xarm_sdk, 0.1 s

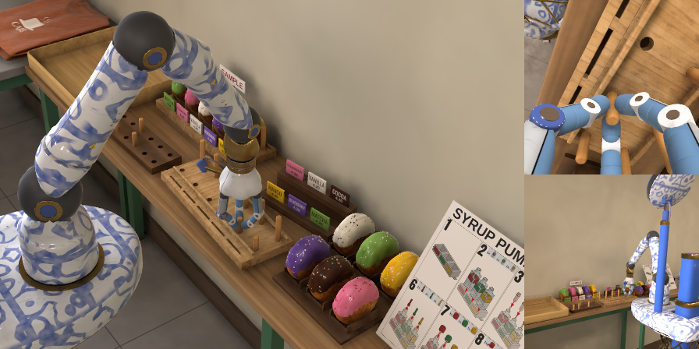R 437 -55 56, 0 1 -100, 100 -6 0, 7, tips 0 -11 146, 10 6 146, -11 6 146. Base. Camera -320 -1092 1170, 49 62 -61, 80 -60 3
arm.set_servo_cartesian([436.9, -54.9, 55.8, 179.9, -0.7, 86.5])
arm.set_gripper_position(44)
arm.move_thumb(0.0, -10.6, 146.4)
arm.move_index(10.1, 6.0, 146.3)
arm.move_middle(-11.3, 6.0, 145.9)
base.move(0.0, 0.0, 0.0)

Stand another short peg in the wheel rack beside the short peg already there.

arm.set_servo_cartesian([436.9, -54.9, 51.6, 179.9, -0.7, 86.5])
arm.set_gripper_position(0)
arm.move_thumb(0.0, -5.2, 144.0)
arm.move_index(2.4, 1.6, 142.3)
arm.move_middle(-4.1, 1.4, 141.9)
base.move(0.1, 0.0, 0.0)
